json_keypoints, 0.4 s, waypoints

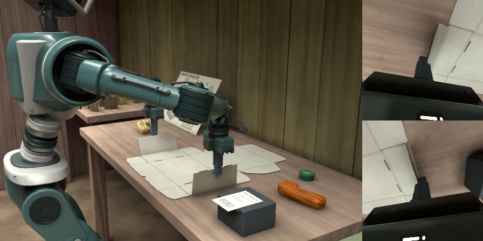R 460 -251 77, 0 0 -100, -2 -100 0, 0. L 466 248 77, 1 1 -100, -2 -100 -1, 0. Base. Camera -193 -1217 543, 46 85 -25, 88 -48 -1
{"right": {"points": [460.4, -251.4, 196.9, 460.4, -241.4, 76.9, 460.0, -261.4, 76.9]}, "left": {"points": [465.2, 247.5, 197.2, 465.8, 238.2, 77.1, 466.1, 258.2, 77.2]}, "base": [0.0, 0.0, 0.000]}

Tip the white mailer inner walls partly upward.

{"right": {"points": [460.1, -282.8, 190.1, 460.1, -271.8, 70.1, 459.8, -291.9, 70.0]}, "left": {"points": [465.0, 277.6, 190.4, 465.4, 267.1, 70.4, 465.8, 287.1, 70.4]}, "base": [0.0, -0.1, 0.000]}
